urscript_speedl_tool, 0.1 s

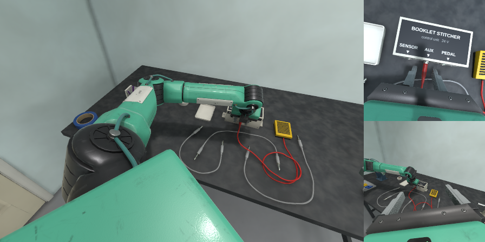R 399 262 150, -8 18 98, 96 -26 13, 110. L 281 543 554, 13 92 36, 94 0 -35, 40. Camera 594, 0 70 71, 100 0 0

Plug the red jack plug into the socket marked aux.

speedl(in_tool([0.000, 0.000, 0.000, 0.00, 0.00, 0.00]), a=5) # right
rq_move(0) # right
speedl(in_tool([0.000, -0.002, -0.078, 0.00, 0.00, 0.00]), a=5) # left
rq_move(162) # left
